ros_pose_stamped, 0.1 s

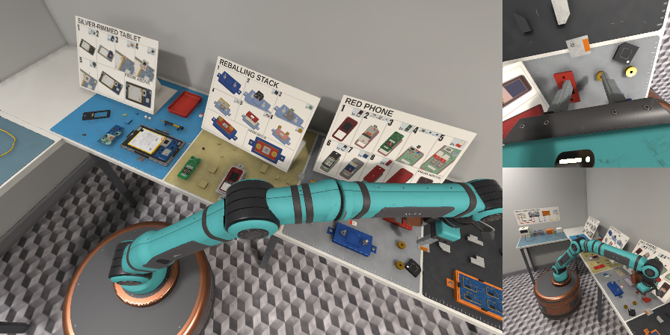R 658 -748 75, 0 1 -100, -97 -25 0, 55. Camera 108 -433 780, 49 29 -82, 58 -81 6
pose: {position: {x: 0.6576, y: -0.7483, z: 0.0748}, orientation: {x: -0.791, y: 0.612, z: 0.002, w: 0.003}}
gripper: {position: 0.0552}

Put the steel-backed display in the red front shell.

pose: {position: {x: 0.6736, y: -0.7913, z: 0.0458}, orientation: {x: -0.791, y: 0.612, z: 0.000, w: 0.001}}
